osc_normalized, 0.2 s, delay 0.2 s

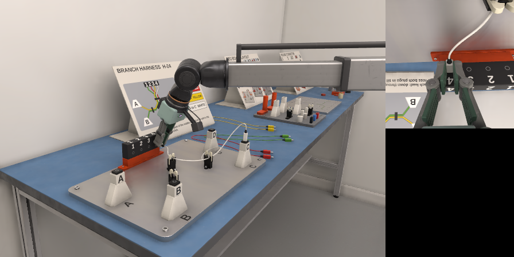R 974 435 71, 43 0 -90, 0 100 0, 10. Base. Camera 390 1114 383, 54 -79 -29, -82 -57 2

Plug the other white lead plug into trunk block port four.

[0.000, 0.000, 0.000, 0.000, 0.000, 0.000, 0.48, 0.000, 0.000, 0.000]
